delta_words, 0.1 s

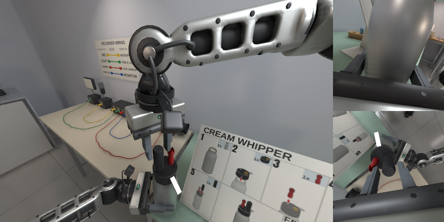R -20 210 194, 0 100 0, -85 0 -52, 39. L 12 419 203, 100 -1 -3, -3 0 -100, 78. Base. Camera 498, 0 47 88, 100 0 0

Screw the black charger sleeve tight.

R down 1 ccw 28 L right 0 tipaway 0 close 10 B500500500
